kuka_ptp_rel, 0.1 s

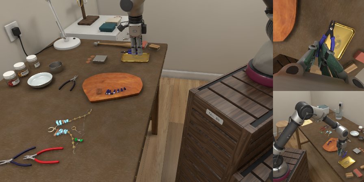R joints -42 37 98 0 46 -9, 740 260 81, 0 0 -100, 78 -63 0, 10. Camera -24 717 520, 68 -39 -61, -53 -85 -4

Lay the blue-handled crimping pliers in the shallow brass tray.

PTP_REL {A1 1.33, A2 0.39, A3 -0.20, A4 -0.07, A5 -0.31, A6 -0.18}
GRIP(0.3)
